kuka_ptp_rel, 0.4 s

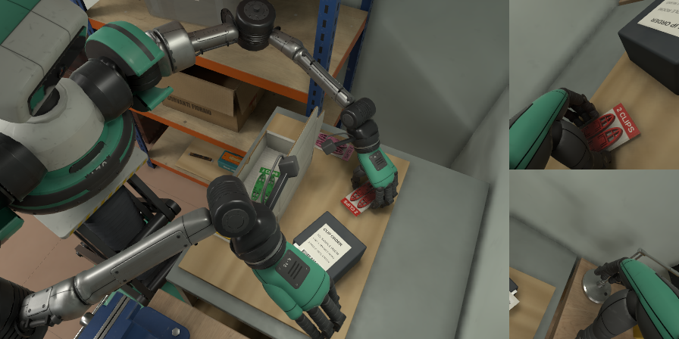R joints 112 15 -82 73 -110 86 -123, 599 4 291, 0 0 -100, 100 0 0, 96, tips 15 -12 123, 21 106 124, 4 106 125, -13 107 122, -28 104 102. L joints 94 69 -101 84 97 -41 -6, 581 377 34, -1 -4 -100, -95 31 0, 52, tips 15 -11 124, 21 -77 125, 4 -79 125, -13 -77 121, -28 -75 109. Torso joints 267. Base. Camera 652 -164 888, -34 43 -83, 81 58 -3

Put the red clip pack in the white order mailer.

R: PTP_REL {A1 -0.13, A2 -0.05, A3 -0.07, A4 -0.10, A5 -0.04, A6 -0.11, A7 -0.03}
L: PTP_REL {A1 8.90, A2 4.15, A3 1.34, A4 8.06, A5 -6.84, A6 -6.17, A7 11.73}
L: GRIP(37.0)
L: SET_thumb({thumb_x -0.2, thumb_y 1.1, thumb_z -0.2})
L: SET_middle({middle_x 0.1, middle_y 1.3, middle_z -0.1})
L: SET_ring({ring_x -0.1, ring_y -1.5, ring_z 0.3})
